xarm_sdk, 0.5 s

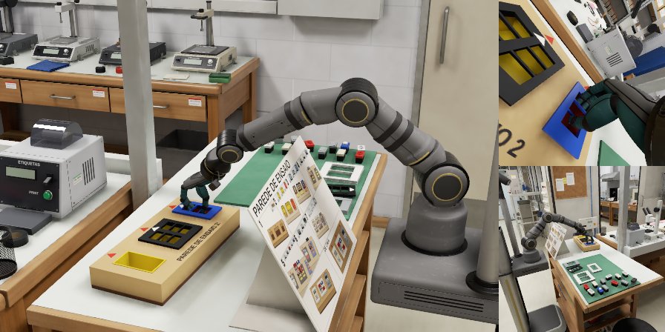R 638 45 65, -2 -14 -99, 99 -11 0, 23, tips 13 22 104, 18 57 105, 3 57 105. Base. Camera 29 1428 793, 30 -88 -38, -95 -32 0
arm.set_servo_cartesian([638.3, 45.3, 65.0, -179.7, 8.2, 83.9])
arm.set_gripper_position(241)
arm.move_thumb(12.8, 21.7, 104.3)
arm.move_index(18.4, 56.9, 105.2)
arm.move_middle(3.1, 57.4, 105.2)
base.move(0.0, 0.0, 0.0)

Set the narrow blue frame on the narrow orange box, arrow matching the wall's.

arm.set_servo_cartesian([637.8, 45.5, 67.7, -179.8, 8.2, 83.9])
arm.set_gripper_position(325)
arm.move_thumb(12.6, 18.2, 104.6)
arm.move_index(18.2, 60.5, 105.4)
arm.move_middle(3.1, 60.8, 105.5)
